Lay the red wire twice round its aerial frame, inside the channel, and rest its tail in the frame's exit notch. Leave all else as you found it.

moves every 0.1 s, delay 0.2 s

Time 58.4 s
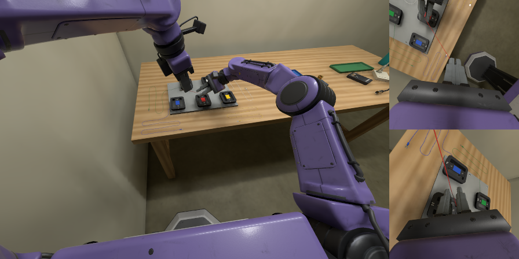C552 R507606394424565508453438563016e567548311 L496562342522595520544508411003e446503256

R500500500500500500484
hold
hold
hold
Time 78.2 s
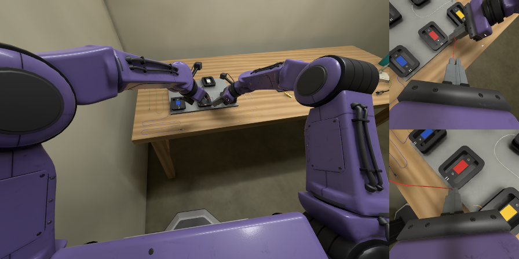C552 R528619389442578523539502592000e568533305 L512595367543579544574497433003e454516275

R492496526 L491498522504496498500
R491500526 L490503522503496498500
R490504525 L491506521503495499500
R489505525 L490507521503495499500
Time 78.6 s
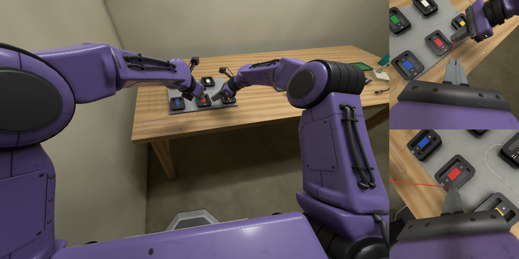C552 R527616395442578523540502592000e565537307 L511592372543576549577498436003e453517276

R486506523 L488507519502495499500
R485505521 L487507516502496499500
R489503516 L490505511
hold
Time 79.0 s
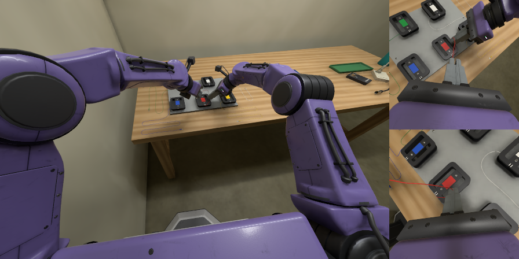C552 R523618401443579522539503592000e562546311 L507594378542573554580499440003e453520279

hold
L499501501
hold
hold
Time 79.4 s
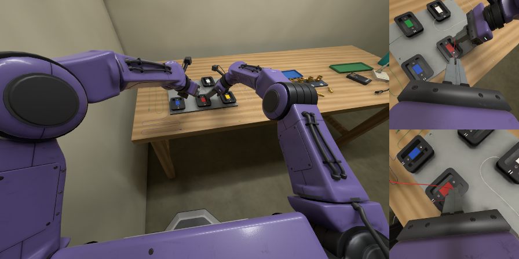C552 R520619404443579522539503592000e559551312 L505595381541573555581499441003e452521280

R501499504
hold
L501501501
L501502502
R501499504 L501502503
hold
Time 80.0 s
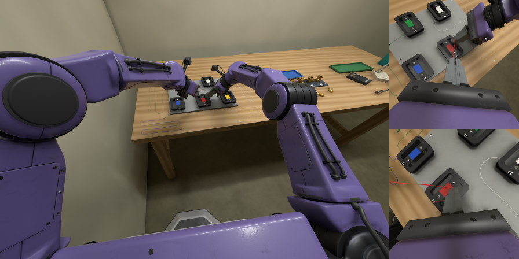C552 R520619405443579523540502592000e559551312 L504595381541573555581499441003e452521280

hold
hold
R494499507 L494501504499501503500
R488499509 L488501506497502505500
